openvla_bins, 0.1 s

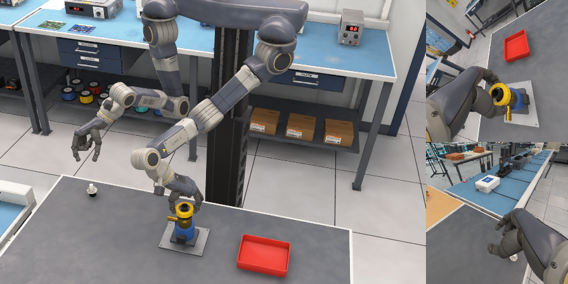R -414 50 1457, -2 100 3, -100 -2 -4, 23, tips 16 20 124, 15 72 126, 6 43 74, -10 40 66, -22 39 60. L -89 214 1427, -4 80 60, -98 9 -18, 50, tips 15 -12 125, 24 -77 125, 6 -77 125, -10 -43 56, -22 -42 51. Base. Camera 1167, 4 -80 -60

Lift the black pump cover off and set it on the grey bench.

129 128 128 128 127 127 33 128 128 128 128 128 128 128 128 128 128 128 128 128 128 128 129 121 122 128 129 129 94 128 128 128 128 128 128 128 128 128 128 128 128 128 128 128 128 128 128
